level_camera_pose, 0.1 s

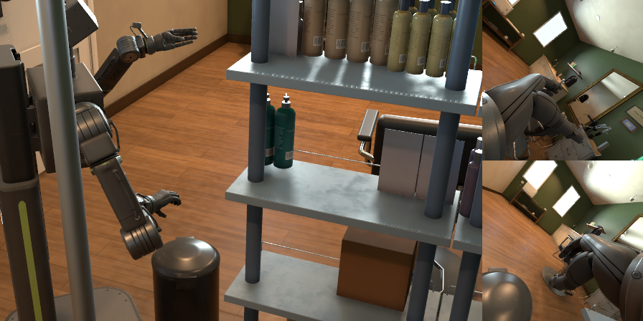R -222 1094 1863, 33 82 47, 47 -58 67, 40, tips 12 13 105, 18 66 105, 3 66 105, -11 66 102, -23 68 92. L -166 574 2107, 92 -15 -36, -36 4 -93, 81, tips 13 10 103, 18 -89 104, 3 -89 105, -11 -90 102, -24 -88 86. Camera 1716, 1 44 90, 100 -2 0
R445774716533582547547442567040t500500500i500500500m500500500r500500500l500500500 L459643777592485464464504407081t500500500i500500500m500500500r500500500l500500500

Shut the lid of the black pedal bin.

done
